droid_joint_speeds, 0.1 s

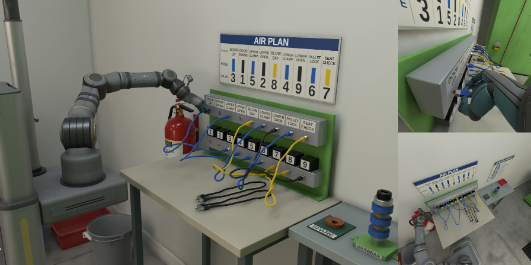R joints -61 63 -79 74 18 57 115, 625 47 1052, 62 -8 -78, -13 -99 0, 0, tips 10 31 89, 15 49 92, 5 38 52. Torso joints 553. Base. Camera -356 -1190 1426, 58 77 -28, 80 -60 0

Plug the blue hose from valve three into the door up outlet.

[0.05, 0.12, -0.05, -0.16, 0.00, 0.15, 0.23, 1.00, 0.000, 0.000, 0.000, 0.000, 0.000, 0.000, 0.000, 0.000, 0.000, 0.000, 0.000, 0.000, 0.00]
